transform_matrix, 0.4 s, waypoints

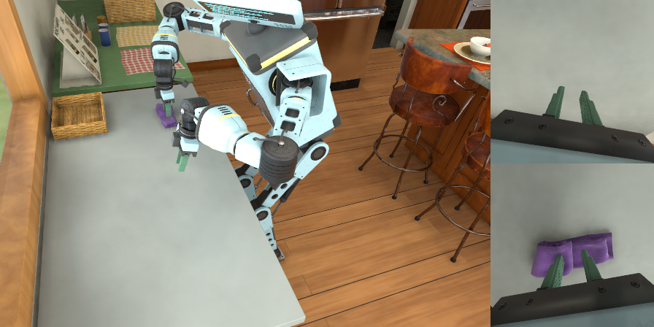R 417 -216 835, 0 -4 -100, -7 100 -4, 34. L 453 265 940, 26 0 -97, 3 100 1, 30. Base. Camera 596 1180 1741, -28 -70 -65, -94 33 5
right matrix: -0.998 -0.065 -0.003 0.417 -0.065 0.997 -0.035 -0.216 0.005 -0.035 -0.999 0.835; gripper: 0.034
left matrix: -0.965 0.028 0.261 0.453 0.028 1.000 -0.002 0.265 -0.261 0.005 -0.965 0.940; gripper: 0.030
base: 0.000 0.000 0.000

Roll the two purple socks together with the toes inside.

right matrix: -0.998 -0.066 -0.005 0.417 -0.067 0.997 0.031 -0.213 0.003 0.031 -1.000 0.841; gripper: 0.038
left matrix: -0.963 0.027 0.269 0.454 0.026 1.000 -0.005 0.265 -0.269 0.002 -0.963 0.940
